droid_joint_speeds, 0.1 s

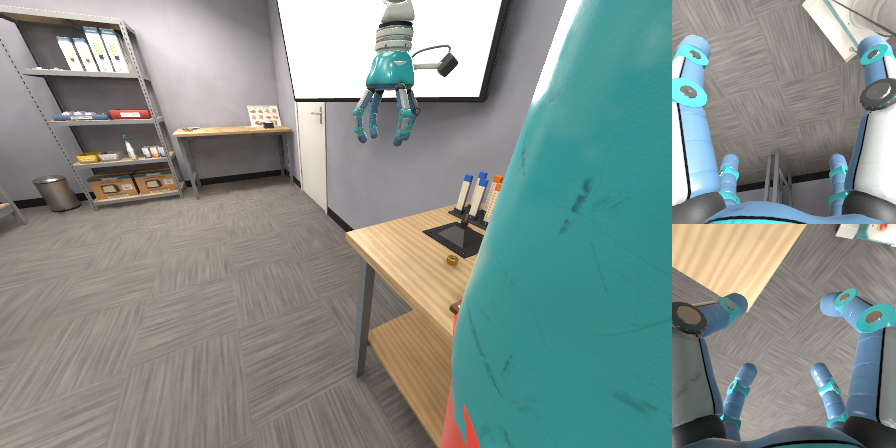R joints 31 114 -36 117 108 -76 -33, 320 -501 1066, 0 -1 -100, 59 80 -1, 74, tips 0 -44 123, 44 0 123, 0 44 123, -44 0 123. L joints 86 100 -59 139 -62 93 -29, 272 331 1150, 1 1 -100, 0 -100 -1, 126, tips 0 73 123, 73 0 123, 0 -73 123, -73 0 123. Torso joints 502. Base. Head -54 29. Camera 130 -74 1123, 51 -71 -48, -81 -58 0

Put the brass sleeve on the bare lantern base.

[-0.02, 0.07, -0.04, 0.03, 0.03, 0.07, -0.03, 0.41, 0.000, 0.000, 0.000, 0.000, 0.000, 0.000, 0.000, 0.000, 0.000, 0.000, 0.000, 0.000, 0.00, 0.01, 0.00, 0.01, 0.01, 0.00, 0.00, 0.00, 0.000, 0.000, 0.000, 0.000, 0.000, 0.000, 0.000, 0.000, 0.000, 0.000, 0.000, 0.000, 0.000, -0.137, 0.013, -0.22, 0.00, 0.00]
